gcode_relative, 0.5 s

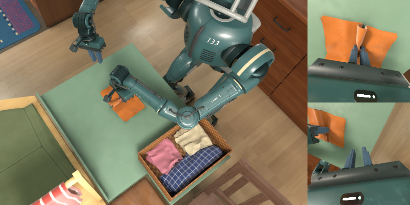R 458 -260 91, 0 28 -96, 50 -83 -24, 21. L 457 -72 14, -1 -1 -100, 4 -100 1, 9. Base. Camera 734 437 1212, -28 -31 -91, -79 61 4

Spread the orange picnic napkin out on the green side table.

T2 G91 G1 X-0.5 Y0.5 Z22.2 A0.4 B-0.2 C0.0 S0.2
